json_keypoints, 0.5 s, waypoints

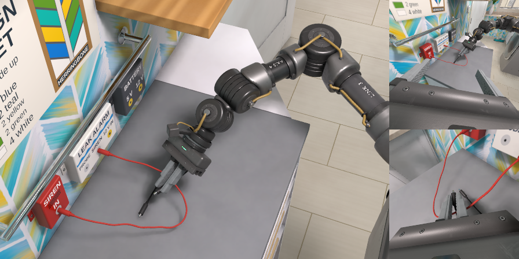R 616 -110 950, 36 70 -62, 89 -46 0, 11. L 516 245 1155, 41 -86 -30, -91 -37 -20, 110. Camera 254 537 2020, 26 -60 -76, -93 -38 -2
{"right": {"points": [573.0, -193.6, 1023.5, 602.6, -102.5, 949.6, 630.1, -116.8, 949.5]}, "left": {"points": [466.3, 348.6, 1191.1, 456.7, 221.6, 1142.1, 574.9, 269.1, 1167.9]}}

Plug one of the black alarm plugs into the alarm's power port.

{"right": {"points": [583.7, -192.5, 1062.3, 662.8, -140.2, 988.1, 672.1, -157.9, 988.2]}, "left": {"points": [466.4, 348.6, 1191.4, 456.8, 221.6, 1142.3, 575.0, 269.2, 1168.3]}}
